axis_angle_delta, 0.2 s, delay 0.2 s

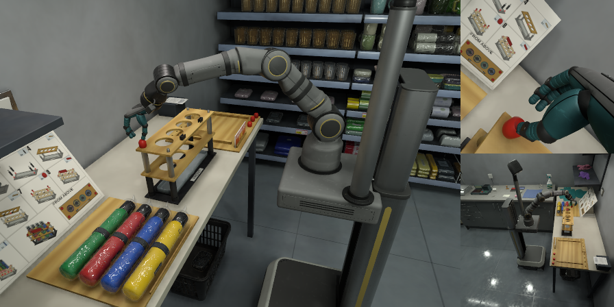R 620 231 1087, 4 5 -100, 100 -1 4, 27, tips 13 19 105, 18 59 105, 4 59 105. Base. Camera 75 965 1524, 27 -82 -51, -95 -30 -2

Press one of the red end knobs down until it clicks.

position: 0.0 0.0 -1.4; rotation: 0.13 -0.99 0.05 0.1; gripper: 2.7; thumb: 0.0 0.0 0.0; index: 0.0 0.0 0.0; middle: 0.0 0.0 0.0
